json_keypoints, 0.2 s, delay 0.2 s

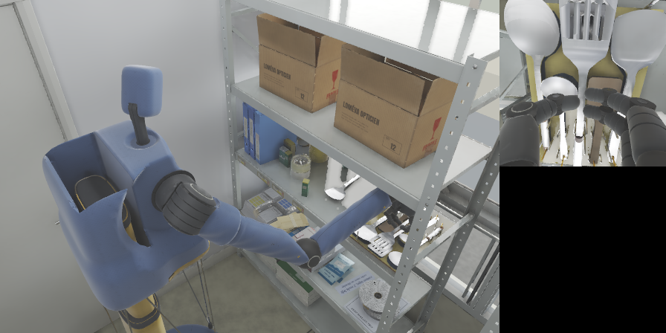R 948 -481 1075, 2 -2 -100, 2 100 -2, 5, tips 0 -16 159, 15 12 160, -15 11 161. Base. Camera -280 -1053 2371, 46 64 -62, 80 -60 -3
{"arm": {"points": [946.2, -478.7, 1194.6, 948.2, -494.0, 1075.0, 948.6, -468.9, 1074.4], "thumb": [0.0, -16.0, 159.4], "index": [15.2, 11.8, 160.4], "middle": [-15.2, 11.4, 160.6]}, "base": [0.0, 0.0, 0.000]}

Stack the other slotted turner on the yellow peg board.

{"arm": {"points": [947.6, -477.9, 1188.8, 950.5, -491.1, 1069.1, 950.6, -471.1, 1068.6], "thumb": [0.0, -6.2, 153.6], "index": [15.2, 4.3, 156.4], "middle": [-15.2, 4.2, 156.6]}}
